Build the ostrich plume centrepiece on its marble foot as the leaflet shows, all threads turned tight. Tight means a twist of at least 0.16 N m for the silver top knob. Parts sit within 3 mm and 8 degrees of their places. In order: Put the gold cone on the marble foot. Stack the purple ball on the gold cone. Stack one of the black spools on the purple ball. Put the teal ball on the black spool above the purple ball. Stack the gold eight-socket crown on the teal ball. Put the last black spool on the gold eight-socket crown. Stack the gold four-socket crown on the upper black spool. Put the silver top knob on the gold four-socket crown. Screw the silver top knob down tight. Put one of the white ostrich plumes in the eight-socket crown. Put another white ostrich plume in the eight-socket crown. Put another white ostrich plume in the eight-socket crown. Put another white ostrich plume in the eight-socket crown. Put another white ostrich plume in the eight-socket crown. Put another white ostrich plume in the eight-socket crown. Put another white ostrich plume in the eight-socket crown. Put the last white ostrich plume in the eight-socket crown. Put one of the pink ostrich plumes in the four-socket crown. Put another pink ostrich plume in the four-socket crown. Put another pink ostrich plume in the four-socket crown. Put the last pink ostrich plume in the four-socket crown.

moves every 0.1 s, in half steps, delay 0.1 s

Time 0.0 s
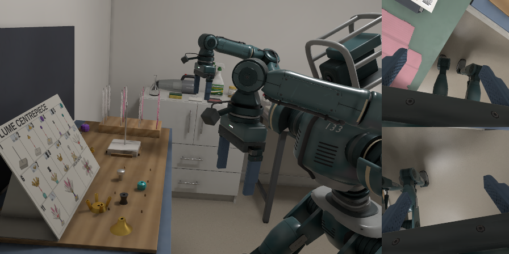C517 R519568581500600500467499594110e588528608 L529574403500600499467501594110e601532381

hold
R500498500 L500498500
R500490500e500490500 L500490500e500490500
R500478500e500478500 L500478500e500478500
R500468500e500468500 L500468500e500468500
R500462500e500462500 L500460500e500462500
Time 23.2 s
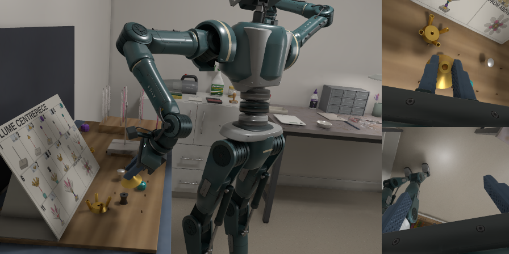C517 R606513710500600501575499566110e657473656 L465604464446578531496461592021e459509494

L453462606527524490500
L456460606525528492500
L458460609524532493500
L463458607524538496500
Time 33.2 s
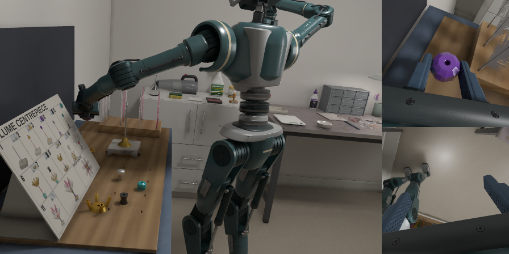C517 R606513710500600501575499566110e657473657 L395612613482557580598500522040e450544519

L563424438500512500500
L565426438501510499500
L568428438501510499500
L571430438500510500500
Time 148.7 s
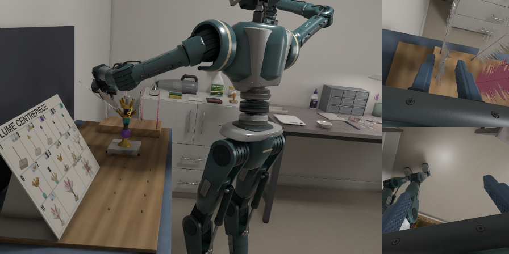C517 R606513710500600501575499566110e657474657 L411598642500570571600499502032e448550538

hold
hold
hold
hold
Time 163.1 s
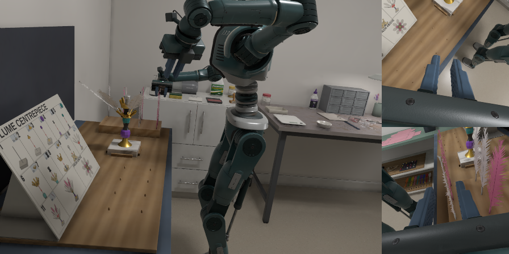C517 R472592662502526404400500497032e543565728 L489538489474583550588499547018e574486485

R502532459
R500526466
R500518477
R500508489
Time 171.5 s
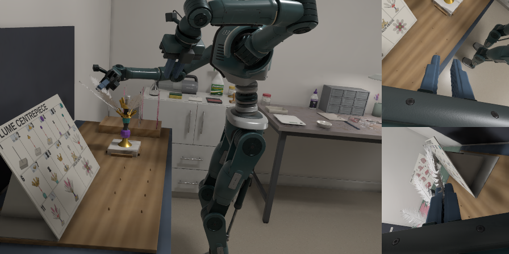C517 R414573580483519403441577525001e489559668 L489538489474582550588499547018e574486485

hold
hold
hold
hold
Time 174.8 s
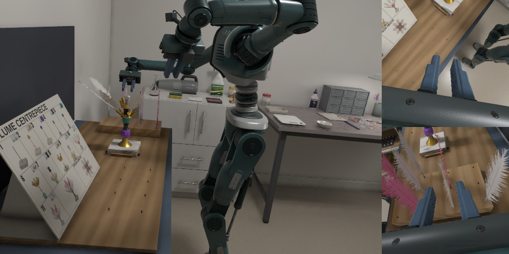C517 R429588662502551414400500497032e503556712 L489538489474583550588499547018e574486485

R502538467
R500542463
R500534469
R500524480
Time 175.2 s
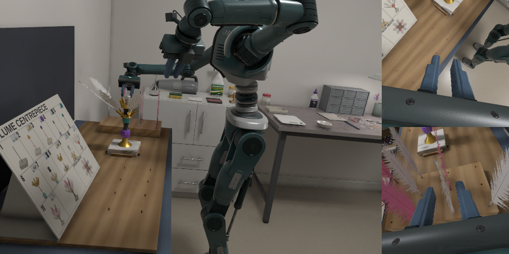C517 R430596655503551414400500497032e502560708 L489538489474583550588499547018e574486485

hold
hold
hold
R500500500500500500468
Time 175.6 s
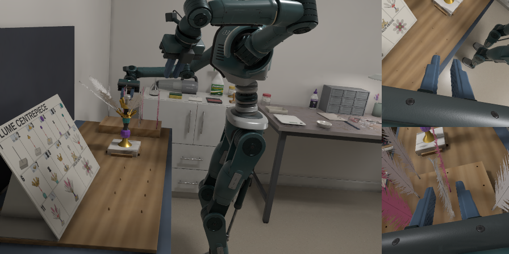C517 R430598653503551414400500497032e502560707 L489538489474582550588499547018e574486485

hold
hold
hold
hold
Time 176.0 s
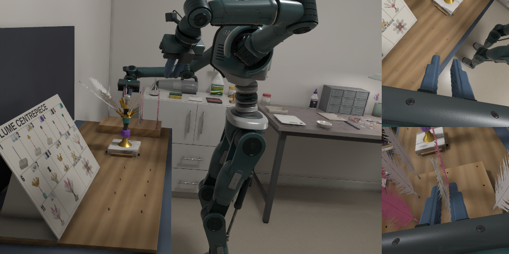C517 R430599653503551414400500497004e502560707 L489538489474582550588499547018e574486485

hold
hold
hold
R499486501
R497470503501500499500
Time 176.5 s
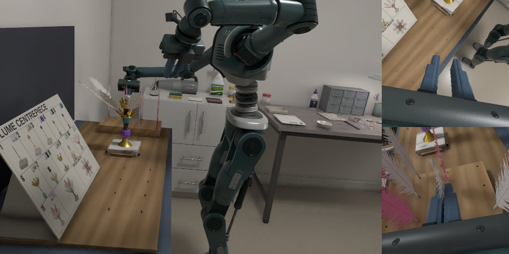C517 R430599653503551414400500497001e502560707 L489538489474582550588499547018e574486485

R497452503
R499442501
R500440500
R501438499503498500500
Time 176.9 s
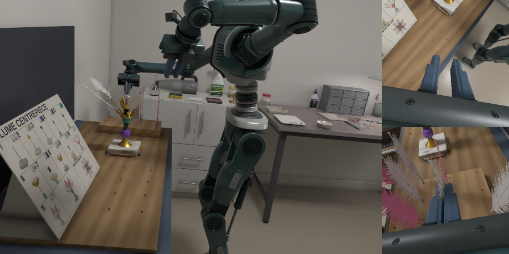C517 R429588654503551414400501497001e502557710 L489538489474582550588499547018e574486485

R506426489513494496500
R513414476525490492500e467446507
R520412463535490490500
R527416453540490492500
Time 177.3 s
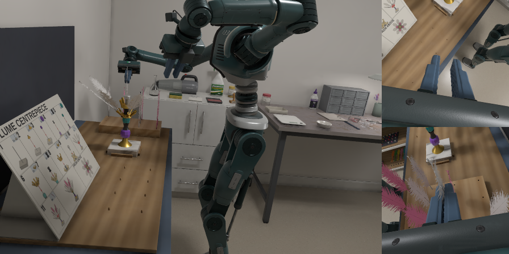C517 R431571650509562422400506493001e496547712 L489538489474583550588499547018e574486485

R536422445542492495500
R540428441542494500500
R543434435542494506500
R544440431542496512500
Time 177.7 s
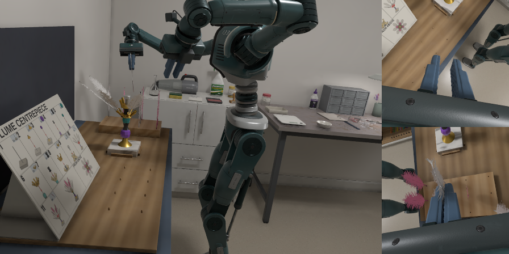C517 R438556640514581443401511490001e490538707 L489538489474583550588499547018e574486485

R544450425540500520500
R544460420537502528500e468438450
R544470417530504535500e473432453
R543480413521504541500e476444442
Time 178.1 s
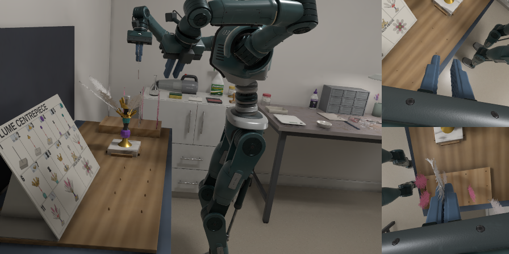C517 R447544623501596471400499492001e481525697 L489538489474583550588499547018e574486485

R543492407513504544500e481466438
R541500403504504547500
R540506401496502547500
R541516403488502545500
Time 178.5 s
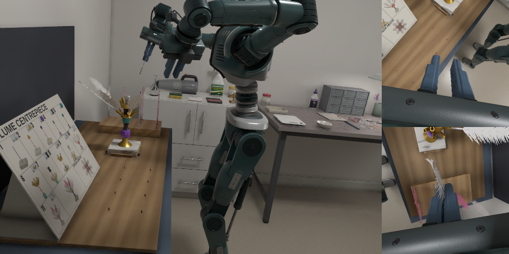C517 R456542603468593482406466493001e477516683 L489538489474583550588499547018e574486485

R541524403480500542500
R543532401474496539500
R543538404469494537500
R544544408464492532500
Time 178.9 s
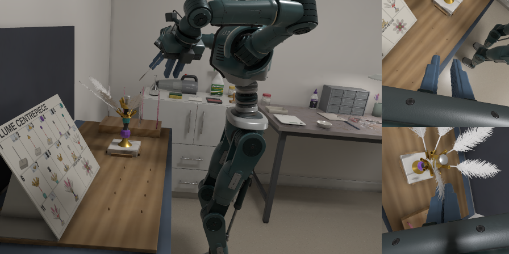C517 R466548579437572469424435501001e476521664 L489538489474583550588499547018e574486485

R546550413462488530500e513570453
R543556418459486527500e519578462
R536556431459486521500e518570479
R524552448465486515500
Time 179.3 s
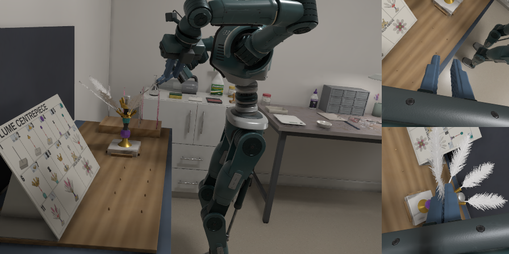C517 R476559560428544446439422517001e480535655 L489538489474583550588499547018e574486485

R509542469480490508500
R494530489
R493514499499498501500
R496506501
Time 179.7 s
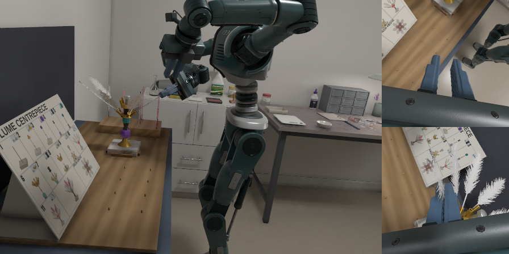C517 R477567554429533437443421523001e481541655 L489538489474583550588499547018e574486485

hold
hold
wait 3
R497498500
hold
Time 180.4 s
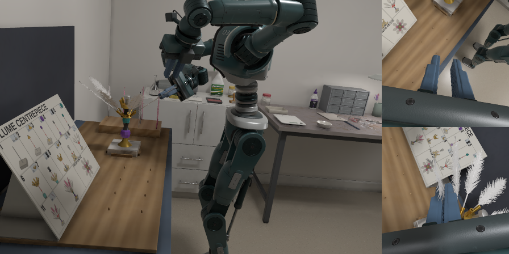C517 R477567554430532437443421523001e481541655 L489538489474582550588499547018e574486485

hold
hold
R499502501
R497504503
R494506506
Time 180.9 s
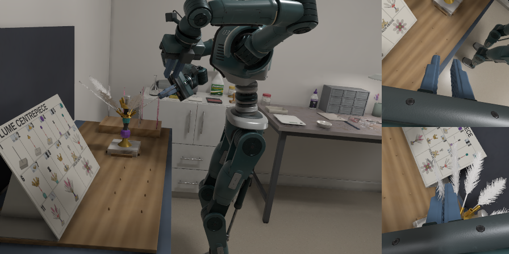C517 R476567554430532437443421523001e481541655 L489538489474582550588499547018e574486485

R491508506
R492508503
R492508503
R492506503
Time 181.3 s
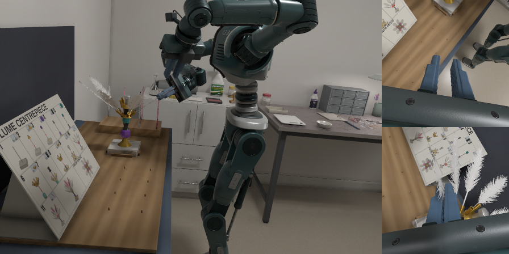C517 R475569555430533437443421523001e481542657 L489538489474582550588499547018e574486485

R492506503
R492506503
R490508504
R490508504
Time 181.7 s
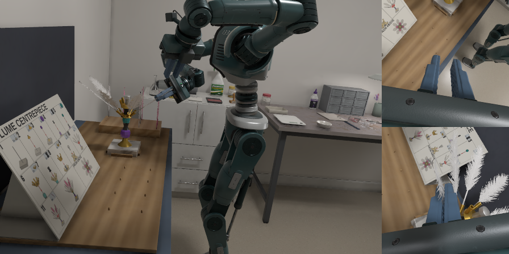C517 R473570556430533437443421523001e481542658 L489538489474582550588499547018e574486485

R492506503500500500500
R492506503
R493506501
R496504501
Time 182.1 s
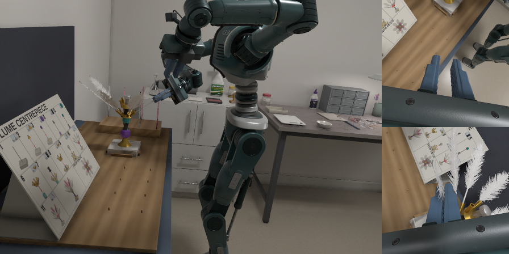C517 R471572557430533437442422523001e481543660 L489538489474582550588499547018e574486485

R500500500500500500500
hold
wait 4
R500500500500500500517
hold
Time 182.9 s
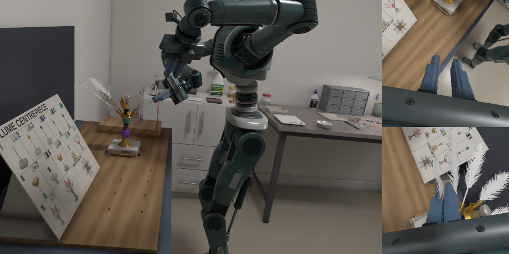C517 R471572557430533437442422523004e481543660 L489538489474582550588499547018e574486485

hold
hold
hold
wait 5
R504502513
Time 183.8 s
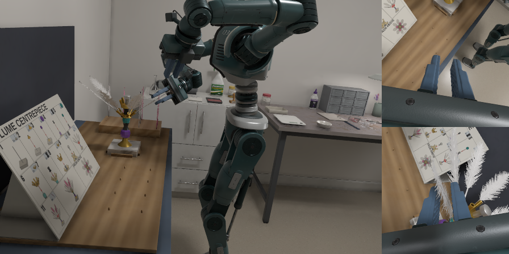C517 R471572557430533437442422523018e481543660 L489538489474582550588499547018e574486485

R507504530501500499514
R504508558510502490500
R498512581518502479500e488472565
R490510598527502465500e485446579
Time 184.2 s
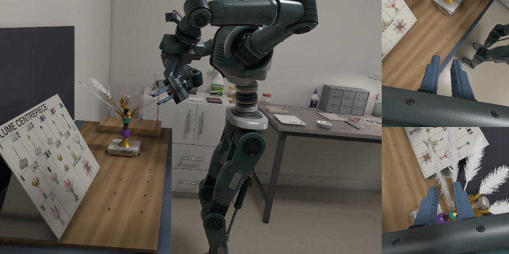C517 R472573563431537438440423521028e481542665 L489538489474582550588499547018e574486485

R481504606536504454500
R473500609541506451500
R467496609540506452500
R461494606540506452500
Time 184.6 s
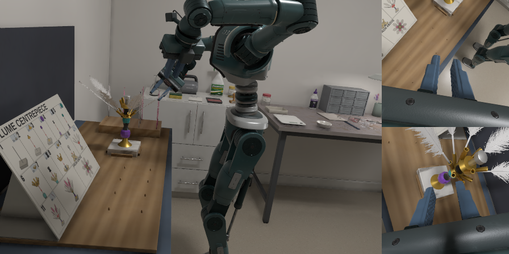C517 R468574589449574456417445505032e478525687 L489538489474582550588499547018e574486485

R456492603540506452500
R450496600538506454500
R449500596537506455500
R453510586536506459500
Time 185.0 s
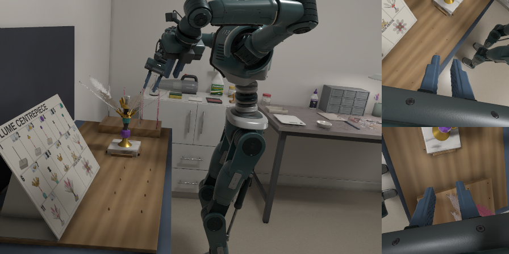C517 R458573611478596483403477497032e480515695 L489538489474582550588499547018e574486485

R461518569531506466500
R476524541518502482500
R487524518507500493500
R496516507
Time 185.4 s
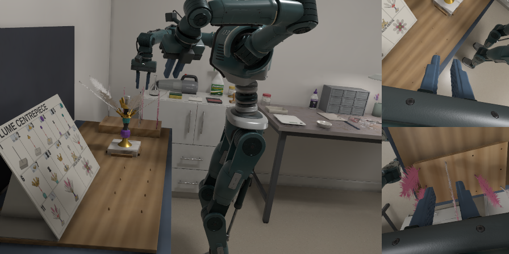C517 R451577624499600500400499498032e479516693 L488538489474583550588499547018e574486485

hold
hold
hold
R500514500
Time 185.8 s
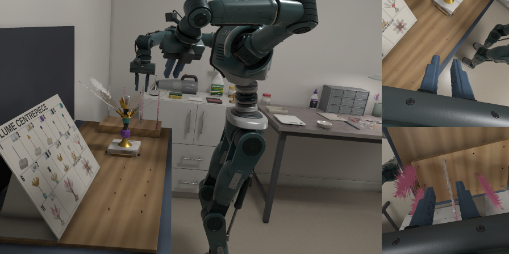C517 R451579624499600501400499498032e479516693 L489538489474583550588499547018e574486485

R500532500
R500550500e500520497
R499560499e499520493
R499560499
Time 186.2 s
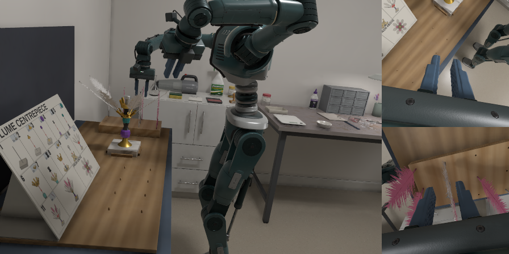C517 R451587624499600501400499498032e479519692 L489538489474583550588499547018e574485485

R500554500
R500540500
R500526500
R500512500
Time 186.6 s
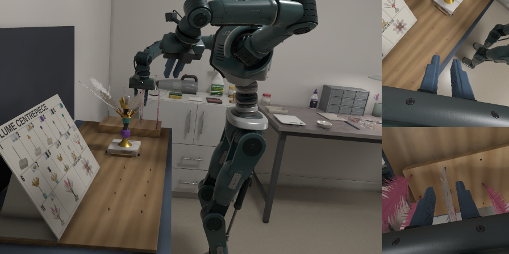C517 R451597624499600501400499498032e479525691 L489538489474583550588499547018e574486485

hold
R500500500
R500500500500500500468
hold
hold
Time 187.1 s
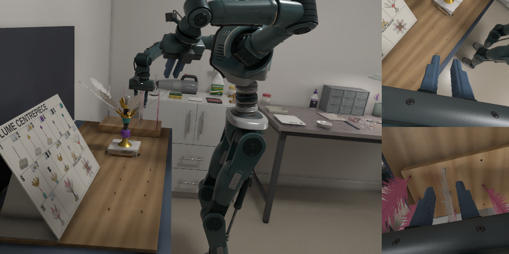C517 R451598624499600501400499498029e479525691 L489538489474583550588499547018e574486485

hold
hold
hold
hold
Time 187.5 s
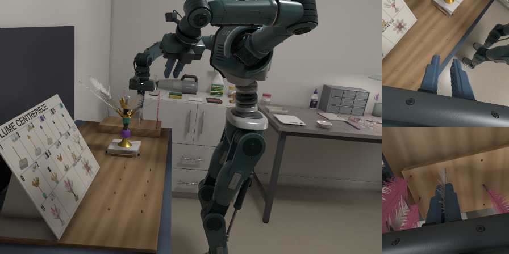C517 R451598624499600501400499498001e479525691 L489538489474582550588499547018e574486485

hold
R500486500
R500472500
R501456501
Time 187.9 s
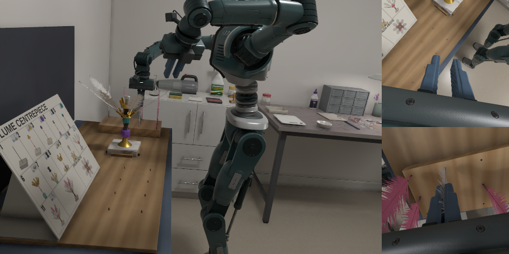C517 R451596624499600501400499498001e479525691 L489538489474582550588499547018e574486485

R499446499499504501500
R490438490489518494500
R477434483477534489500
R463440477472544483500
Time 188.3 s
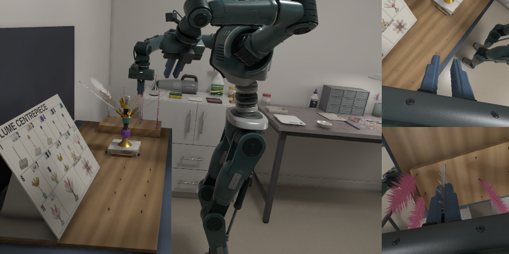C517 R449582622502600492401503511001e480520694 L489538489474582550588499547018e574486485

R455448471469548477500e499498496
R453454470470548473500
R453460470470548470500
R456466473472546469500
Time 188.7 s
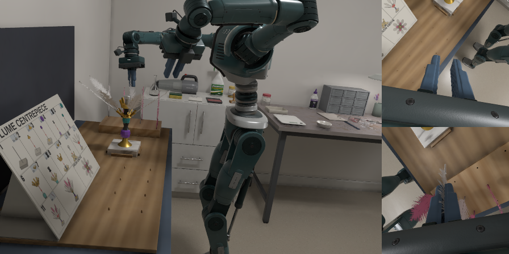C517 R439572616514593467414528542001e479521692 L489538489474582550588499547018e574485485

R461470474473546465500
R468476476475544460500
R473482476476542459500
R479488473478540457500
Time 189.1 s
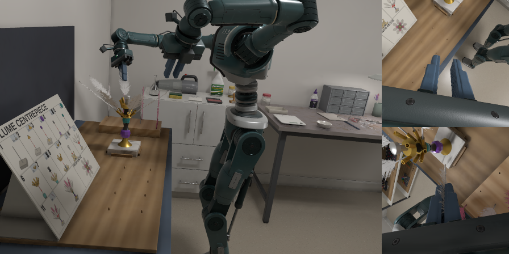C517 R432567612524581446440556557001e479524688 L489538489474582550588499547018e574485485

R486494474480536457500
R493502479485526467500
R500508483490514479500
R501506490496506490500
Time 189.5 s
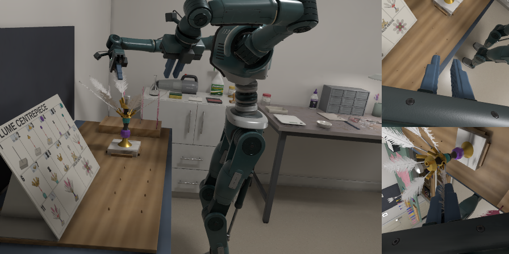C517 R430566607530565430472576559001e478529683 L489538489474583550588499547018e574485485

hold
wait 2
R500500500
R500502497
R501506496
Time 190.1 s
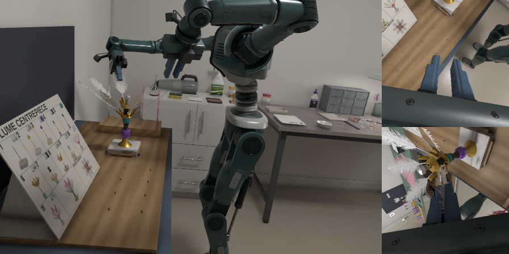C517 R430567606530564429475577558001e478531682 L489538489474583550588499547018e574485485

R503508494
R503508492
R503508492
R503508492
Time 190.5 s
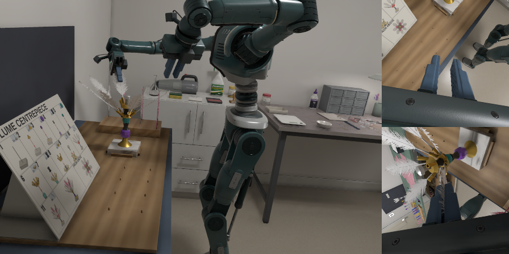C517 R430568604530564429474577558001e478532681 L489538489474583550588499547018e574485485

R503508492
R503508492e497496500
R503506492e497498500
R503506492
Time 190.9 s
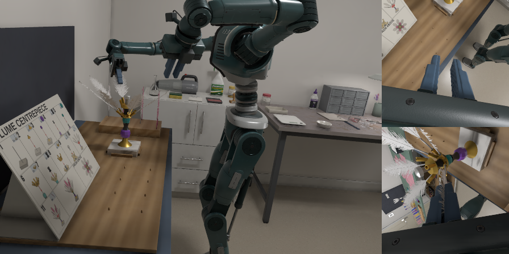C517 R431570602531564429474577558001e478532680 L489538489474582550588499547018e574486485

R503506492
R503506492
R503506492
R503506492
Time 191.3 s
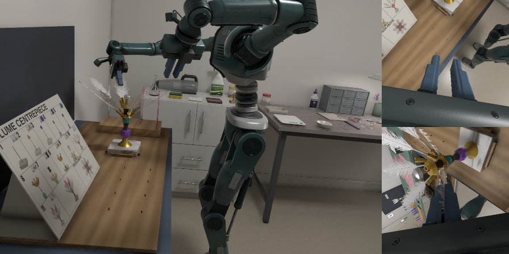C517 R432571601530564430474577559001e478532680 L489538489474583550588499547018e574486485

hold
hold
R500500500499500499517
hold
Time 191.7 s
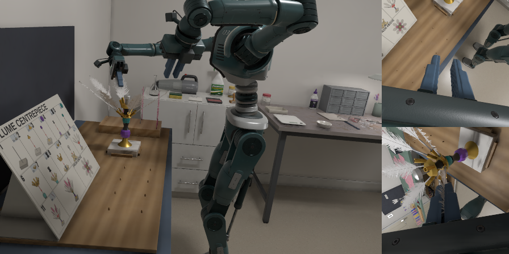C517 R432572600531564430474577559002e478533679 L489538489474583550588499547018e574486485

hold
hold
hold
hold
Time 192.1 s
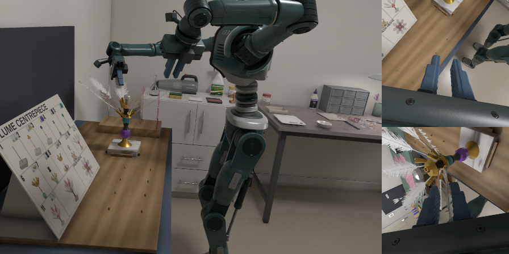C517 R432572600531564429475577558018e478533679 L489538489474582550588499547018e574486485

R496490510
R493478521
R487466535500500503500
R481460547500500503514
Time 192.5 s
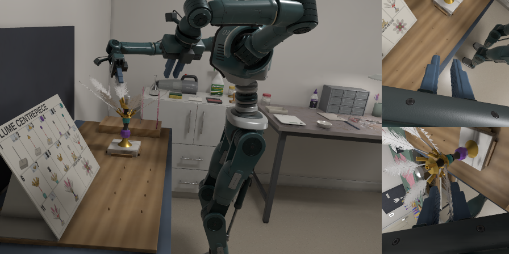C517 R431568604530564429474577558018e478531682 L489538489474582550588499547018e574486485

R477456556503494511500
R474458565506486523500
R470462580508474537500e500456525
R464470595511464548500e501452527
